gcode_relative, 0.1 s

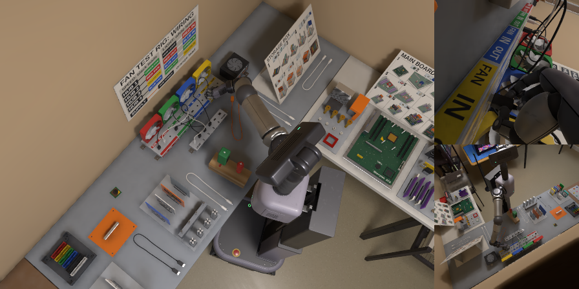R 467 -501 846, 81 -26 -52, 36 92 12, 2, tips 13 32 89, 14 55 93, 5 38 52, -9 37 46. Base. Camera 221 376 2443, 7 -36 -93, -95 -30 5

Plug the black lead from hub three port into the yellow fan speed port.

G91 G1 X0.0 Y-0.1 Z-1.0 A0.1 B0.1 C0.1 S0.0
